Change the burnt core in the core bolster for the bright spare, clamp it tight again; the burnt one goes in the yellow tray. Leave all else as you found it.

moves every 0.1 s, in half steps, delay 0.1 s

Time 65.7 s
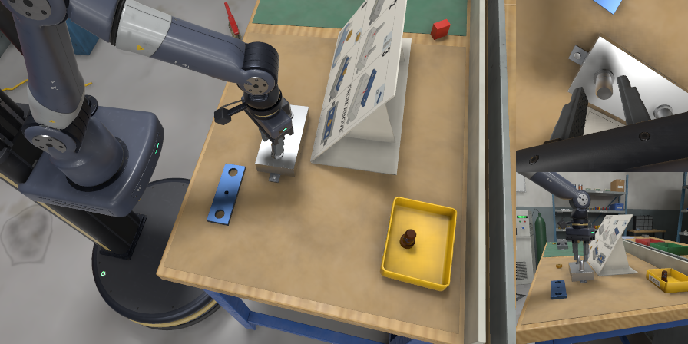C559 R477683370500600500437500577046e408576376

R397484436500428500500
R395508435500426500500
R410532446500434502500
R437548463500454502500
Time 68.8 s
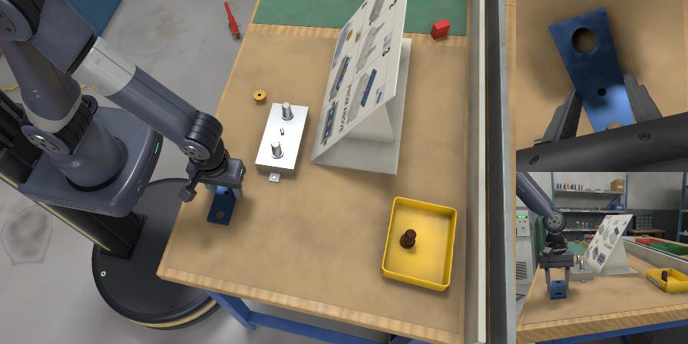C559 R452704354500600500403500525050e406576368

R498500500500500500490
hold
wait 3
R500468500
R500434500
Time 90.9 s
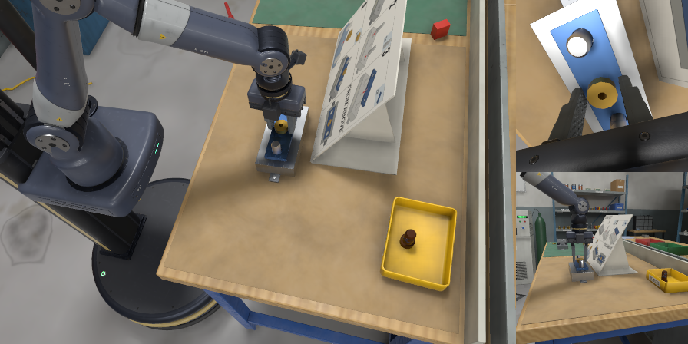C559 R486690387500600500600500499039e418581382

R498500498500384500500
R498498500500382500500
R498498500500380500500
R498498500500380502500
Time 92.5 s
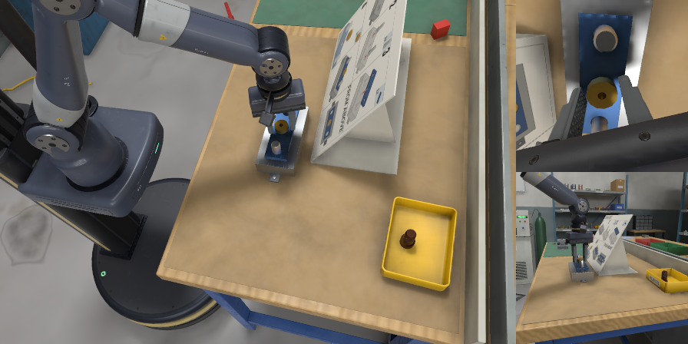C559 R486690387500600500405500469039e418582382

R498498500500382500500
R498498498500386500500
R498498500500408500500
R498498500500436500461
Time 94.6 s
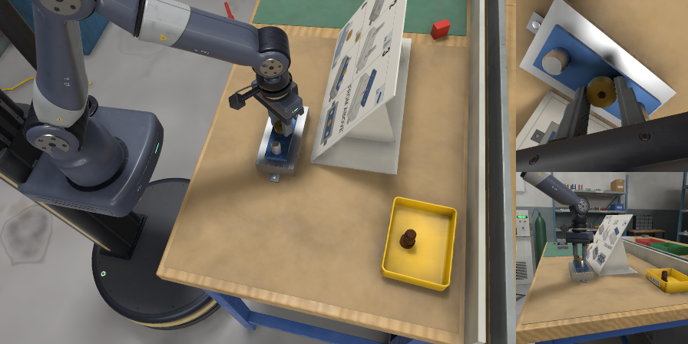C559 R486690387500600500455500589030e418582382

R496500499498616500500
R496500499498618500500
R496500499498616500500
R496500499498616500500
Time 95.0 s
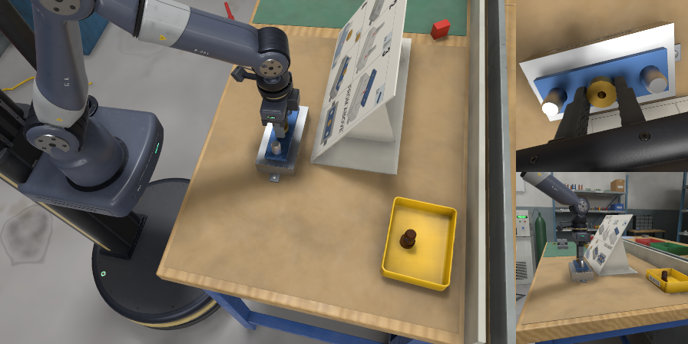C559 R486690386500600500551499586030e418581382

R498500500500620500500
R498500500500620500500
R498500500500616500500
R498500500500618500500
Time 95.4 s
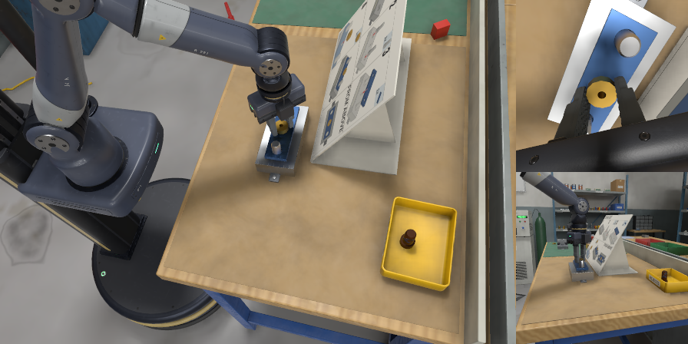C559 R486691386500600500597499524030e418581382

R498500502500616500500
R498500502500618500500
R498500500500618500500
R498500500500612500500
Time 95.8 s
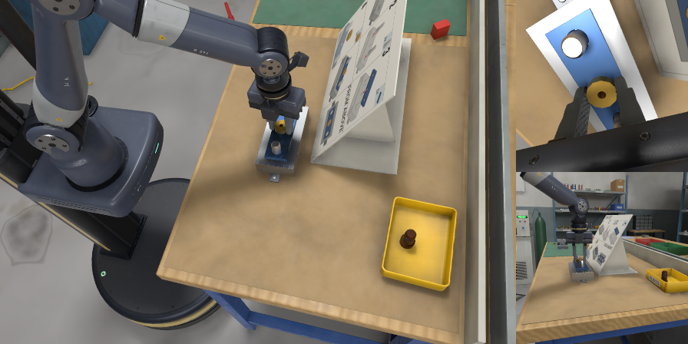C559 R485691386500600500572500431030e418581382

R498500500500590500500
R500500500500562500510
R500500500500534500509
hold
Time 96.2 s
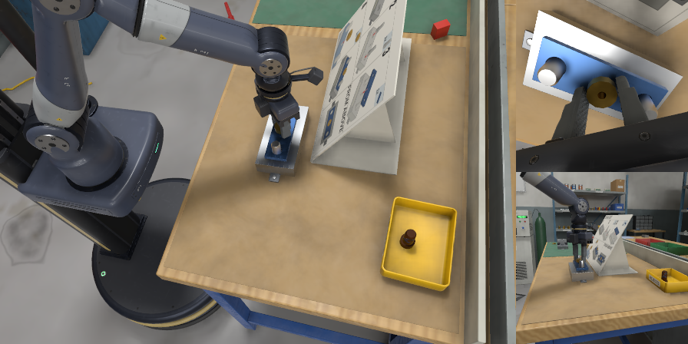C559 R486691387500600500540500408039e418582382

R498498500
hold
hold
R498498498500450500500
R498498498500400500500
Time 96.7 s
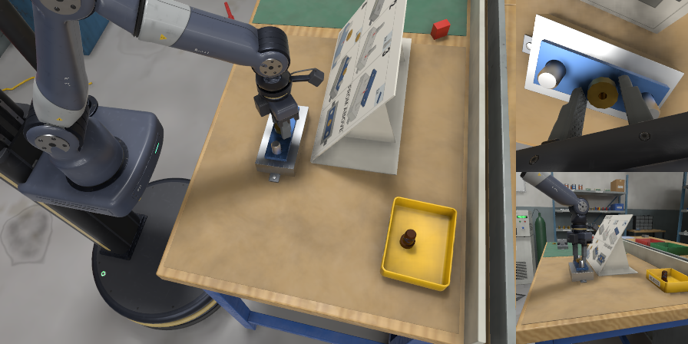C559 R486691387500600500562500421039e418582382

R498498500500382500500
R498498500500384500500
R498500500500382500500
R498500498500382500500
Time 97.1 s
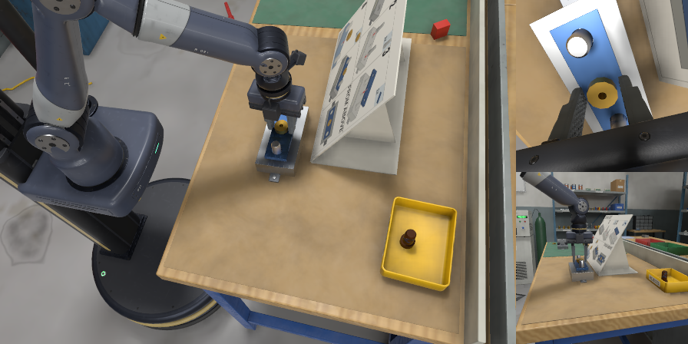C559 R486691387500600500599500487039e418582382

R498498498500380502500
R498498500500382502500
R498500500502384500500
R498500500502382500500
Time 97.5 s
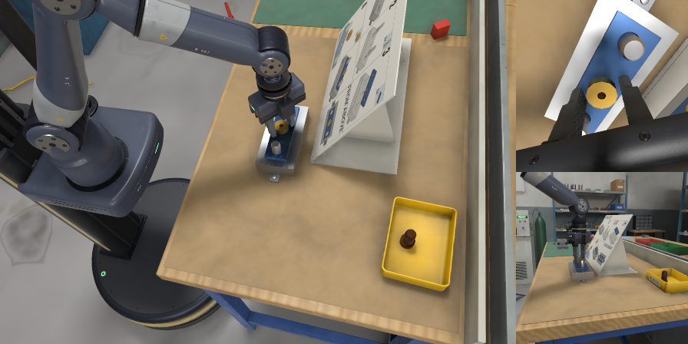C559 R486691387500600500563500578039e418582382

R498498498500384500500
R498498500500382500500
R498498500500380500500
R498498500500382500500
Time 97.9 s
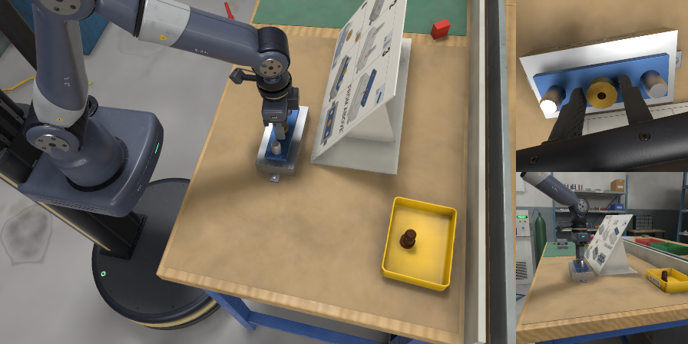C559 R486691387500600500478500598039e418582382

R498498498500386500500
R498500498500384500500
R498500500500382500500
R498498500500382500500
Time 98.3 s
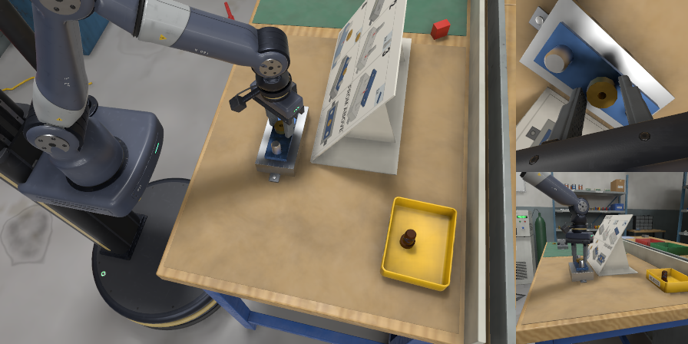C559 R485691387500600500411500545039e418582382

R498498500500380500500
R498498498500382500500
R498500498500382500500
R498500500500384500500
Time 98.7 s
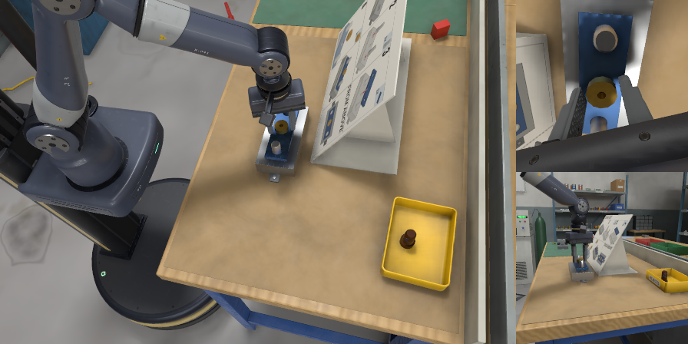C559 R486691386500600500409500458039e418582382

R498498500500384500500
R498498500500386500500
R498498498500406500500
R498498498500436500461
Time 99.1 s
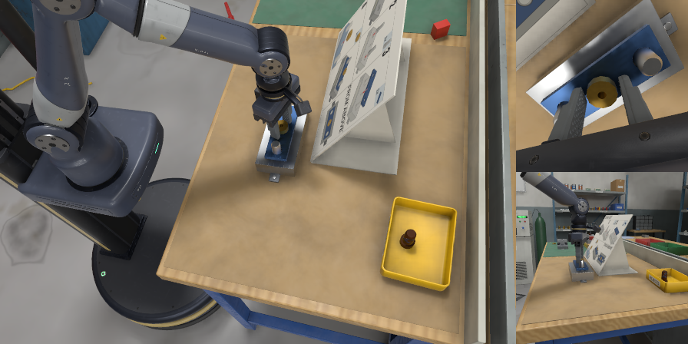C559 R485691387500600500458500409039e418582382

R498498500500468500500
hold
hold
hold
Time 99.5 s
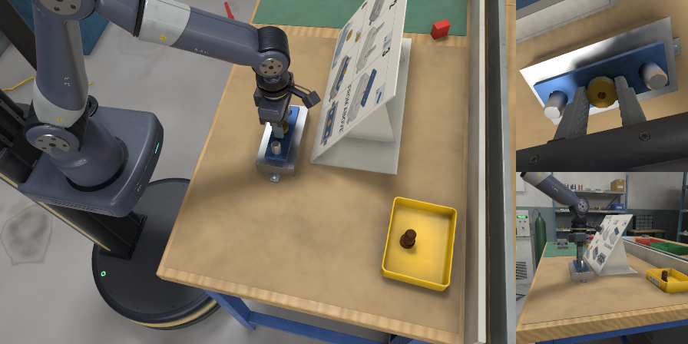C559 R485691386500600500471500404031e418582382

hold
R498500500500550500500
R498500500500600500500
R498500500500616500500
R498500500500618500500
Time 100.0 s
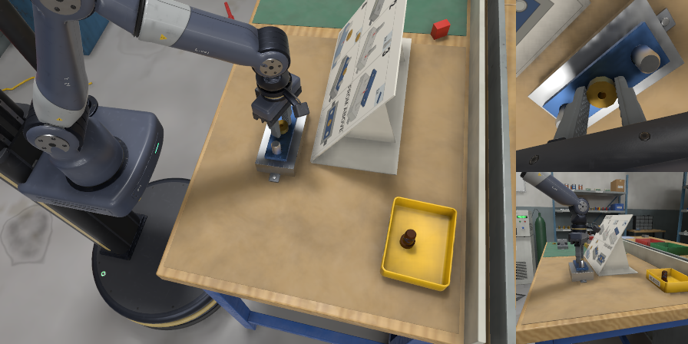C559 R486691387500600500416500446031e418582382

R498500500500618500500
R498500500500616500500
R498500500500618500500
R498500500498620500500
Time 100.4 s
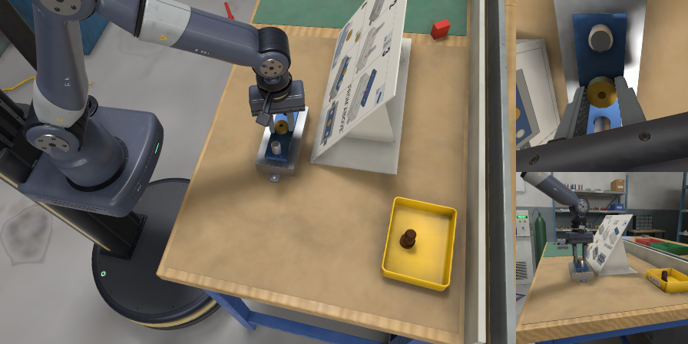C559 R486691387500600500402500521031e418582382

R498500500498618500500
R498500500500618500500
R498500500500616498500
R498500500498620500500
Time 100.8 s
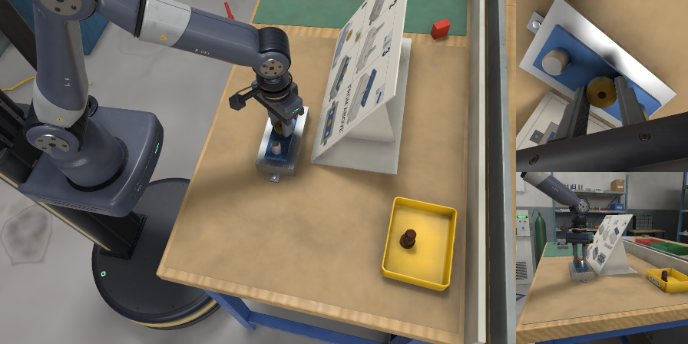C559 R486691387500600500454500589031e418582382

R498500500498618500500
R498500500500620500500
R498500500498618500500
R498500500498618500500
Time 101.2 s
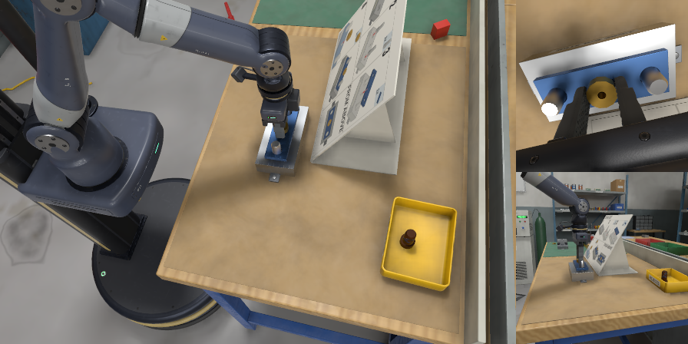C559 R486691386500600500541500591031e418582382

R498500500498618500500
R498500500498618500500
R498500500498618500500
R498500500500618500500
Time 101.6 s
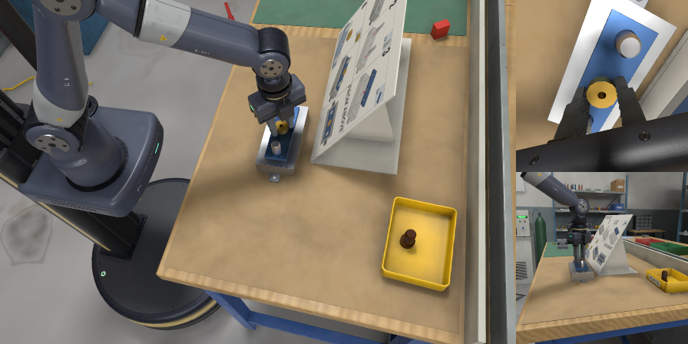C559 R486691386500600500599500513031e418582382

R498500500500618500500
R498500500500616500500
R498500500500620500500
R498500500500614500500
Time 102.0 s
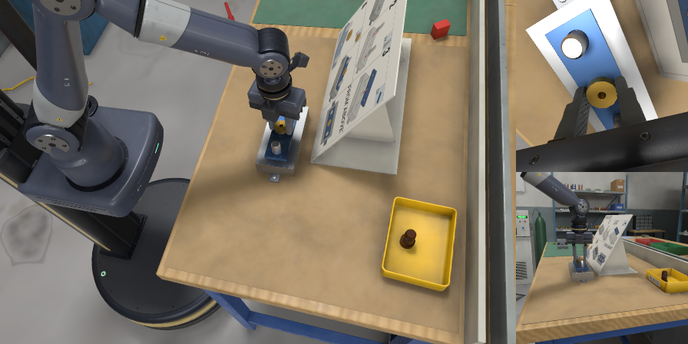C559 R486691386500600500580500440031e418582382

R498500500498592500500
R498500500498562500510
R498500500500532500508
hold
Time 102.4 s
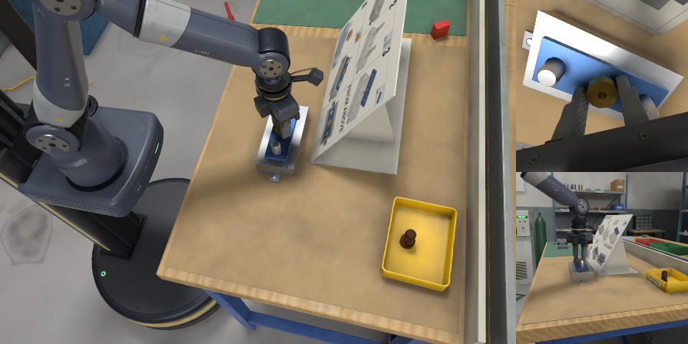C559 R485691387500600500540500409040e418582382

R500498498498502500500
hold
R498498500
hold
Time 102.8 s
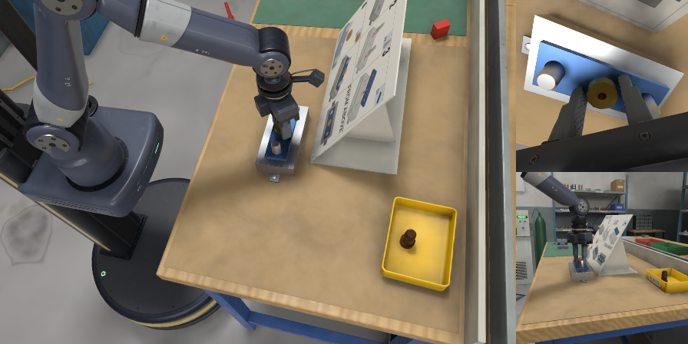C559 R486691387500600500540500408039e418582382

hold
hold
R498498500502450500500
R498498500502400500500
R498498498500382500500
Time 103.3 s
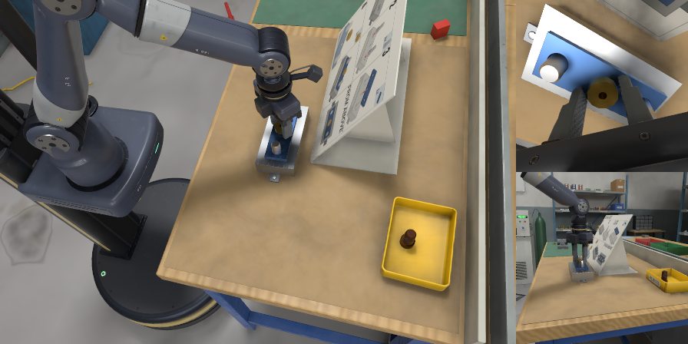C559 R486691387500600500570500428039e418582382

R498500498500382500500
R498500500500384500500
R498498500502382500500
R498498500502384500500
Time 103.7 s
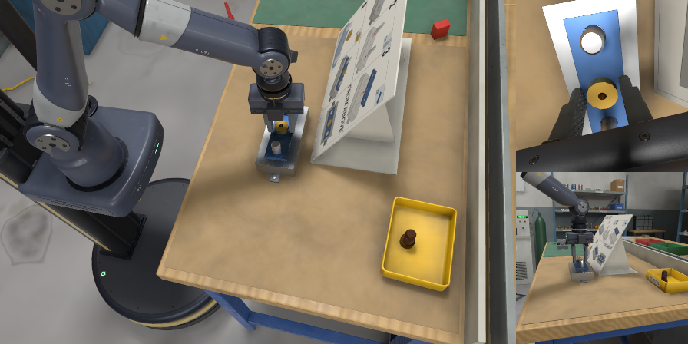C559 R485691387500600500598500522039e418582382

R498498498500384500500
R498500498500382500500
R498500500500382500500
R498498500500384500500
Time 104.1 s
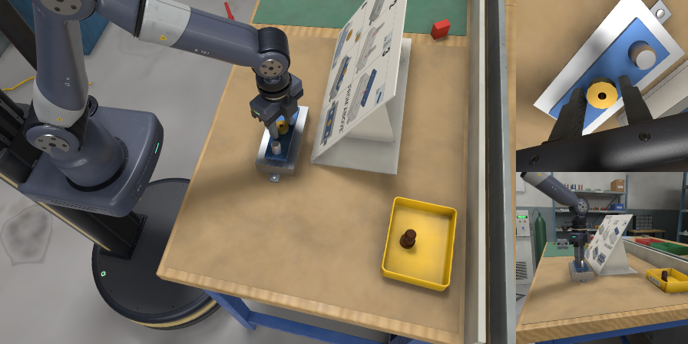C559 R485691387500600500554500584039e418582382

R498498500500384500500
R498498498500382500500
R498500498500384500500
R498498500500382500500
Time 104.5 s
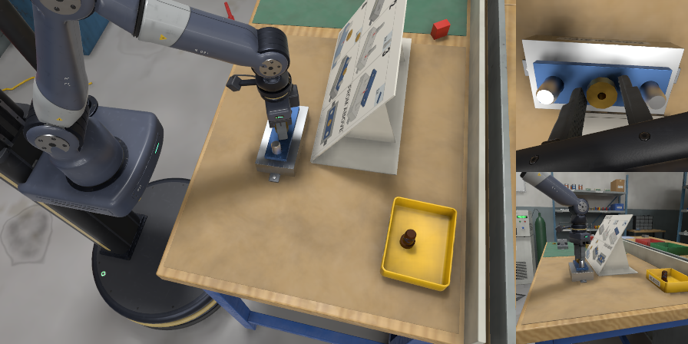C559 R485691386500600500458500591039e418582382

R498498500500384502500
R498498500500382502500
R498500500500382500500
R498500498502384500500
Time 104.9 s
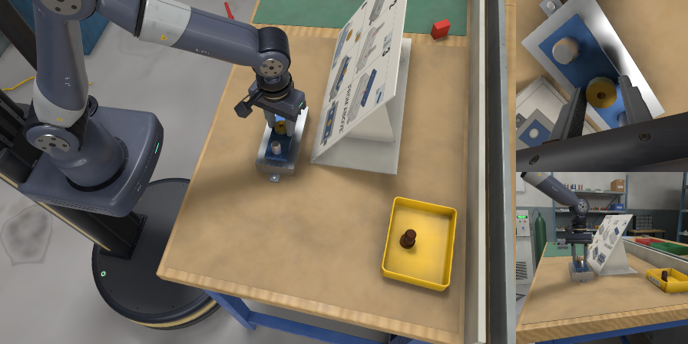C559 R485691387500600500406500534039e418582382

R498498498500384500500
R500498500500382500500
R498498500500382500500
R498500498500380500500
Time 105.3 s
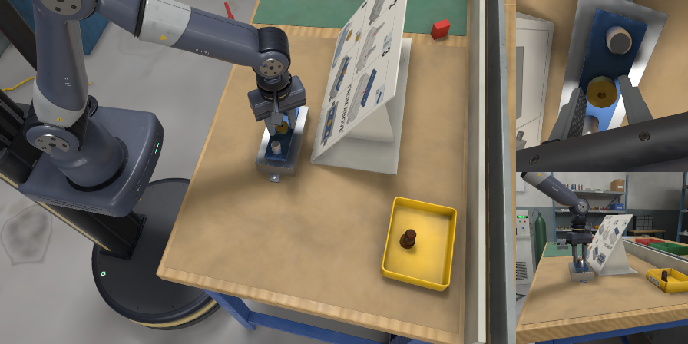C559 R485691387500600500421500439039e418582382

R498498498502390500500
R498498500502408500500
R498498500500438500461
R498498500500466500500
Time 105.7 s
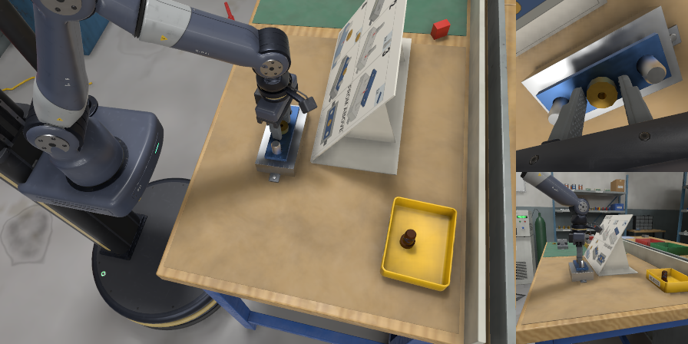C559 R485691387500600500470500405034e418582382

hold
hold
R498500500500500498500
hold
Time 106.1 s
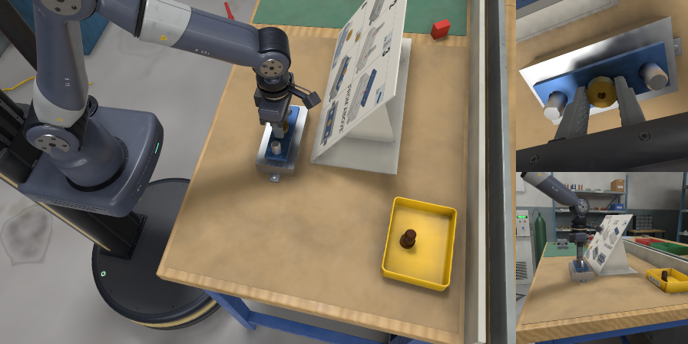C559 R485691386500600500472500404030e418582382

hold
R498500500500550500500
R498500500500600500500
R498500500500616500500
